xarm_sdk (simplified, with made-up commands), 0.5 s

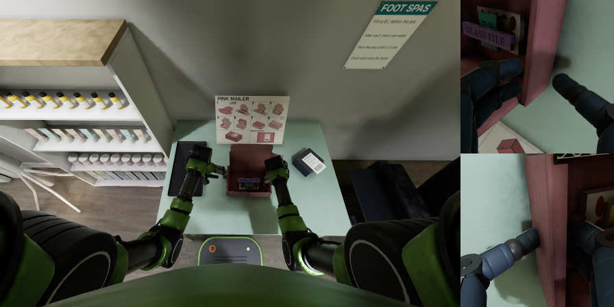R 447 -217 36, 1 21 -98, 2 98 21, 1, tips 0 -4 139, 12 14 147, -12 14 146. L 460 54 116, 2 -55 -84, -3 84 -55, 28, tips 0 23 145, 12 -22 147, -12 -22 147. Base. Head 0 60. Camera 94 0 976, 50 0 -87, 0 -100 0
right.set_servo_cartesian([446.7, -216.6, 36.4, 167.7, 0.6, 178.9])
right.set_gripper_position(8)
right.move_thumb(0.0, -4.0, 138.8)
right.move_index(11.5, 14.2, 146.6)
right.move_middle(-11.5, 14.4, 146.1)
left.set_servo_cartesian([460.3, 54.2, 115.6, -146.8, 0.2, -178.0])
left.set_gripper_position(187)
left.move_thumb(0.0, 22.9, 145.0)
left.move_index(11.5, -22.1, 146.8)
left.move_middle(-11.5, -21.9, 146.7)
base.move(0.0, 0.0, 0.0)
head.move(0.1, 60.0)

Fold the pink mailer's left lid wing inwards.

right.set_servo_cartesian([444.4, -213.7, 21.6, 168.0, 0.0, 178.9])
right.set_gripper_position(0)
right.move_thumb(0.0, 17.3, 128.0)
right.move_index(11.5, -13.5, 133.7)
right.move_middle(-11.5, -11.5, 134.4)
left.set_servo_cartesian([430.3, 14.9, 93.6, -167.6, 0.1, -180.9])
left.set_gripper_position(188)
left.move_thumb(0.0, 23.1, 145.0)
left.move_index(11.5, -22.7, 146.6)
left.move_middle(-11.5, -22.8, 147.4)
base.move(0.2, 0.1, 0.0)
